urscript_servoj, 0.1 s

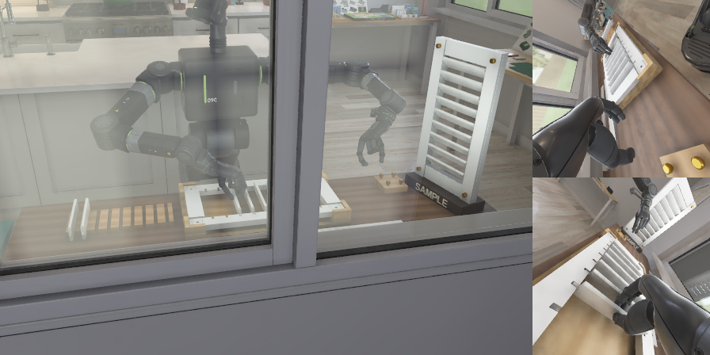R joints 68 41 -77 100 93 -43 -41, 476 -42 842, 17 19 -97, 8 98 21, 5, tips 14 35 124, 23 55 126, 6 56 125, -10 43 56, -22 42 51. L joints 67 84 -67 87 126 -61 -101, 463 459 906, 41 5 -91, -12 99 0, 53, tips 15 -13 124, 24 -81 126, 6 -81 125, -10 -40 66, -22 -39 59. Torso joints 255. Base. Camera 1936 -357 1653, -86 25 -45, 27 96 1
servoj([1.1909, 0.7242, -1.3383, 1.7451, 1.6153, -0.7527, -0.7166]) # right
rq_move(242) # right
set_thumb([0.014, 0.035, 0.124]) # right
set_index([0.023, 0.055, 0.126]) # right
set_middle([0.006, 0.056, 0.125]) # right
set_ring([-0.010, 0.043, 0.056]) # right
set_little([-0.022, 0.042, 0.051]) # right
servoj([1.1669, 1.4710, -1.1756, 1.5243, 2.1939, -1.0604, -1.7542]) # left
rq_move(114) # left
set_thumb([0.015, -0.013, 0.124]) # left
set_index([0.024, -0.081, 0.126]) # left
set_middle([0.006, -0.081, 0.125]) # left
set_ring([-0.010, -0.040, 0.066]) # left
set_little([-0.022, -0.039, 0.059]) # left
set_torso([0.255])
set_base([0.000, 0.000, 0.0000])

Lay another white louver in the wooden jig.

servoj([1.1868, 0.7227, -1.3391, 1.7433, 1.6123, -0.7488, -0.7190]) # right
rq_move(255) # right
set_thumb([0.017, 0.053, 0.118]) # right
set_index([0.021, 0.044, 0.122]) # right
set_middle([0.006, 0.048, 0.121]) # right
set_ring([-0.010, 0.044, 0.056]) # right
servoj([1.1674, 1.4711, -1.1754, 1.5254, 2.1929, -1.0604, -1.7529]) # left
rq_move(113) # left
set_index([0.024, -0.080, 0.125]) # left
set_middle([0.006, -0.081, 0.126]) # left
set_ring([-0.010, -0.039, 0.066]) # left
set_little([-0.021, -0.039, 0.059]) # left
set_base([0.000, 0.000, -0.0001])
